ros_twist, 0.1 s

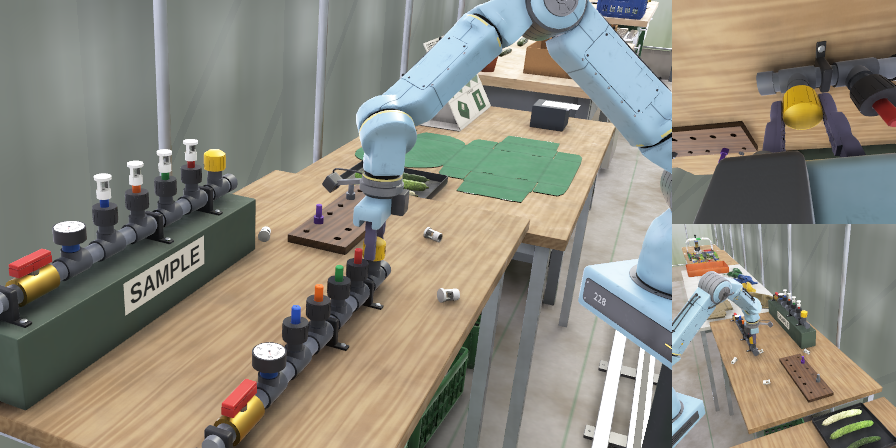R 588 -137 87, 0 0 -100, 65 76 0, 35. Base. Camera 1078 881 571, -35 -86 -37, -93 36 5

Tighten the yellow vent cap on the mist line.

twist: {linear: {x: -0.010, y: 0.007, z: 0.002}, angular: {x: 0.01, y: -0.02, z: -0.58}}
gripper: {position: 0.028}
cmd_vel: {linear: {x: 0.000, y: 0.000}, angular: {z: 0.00}}
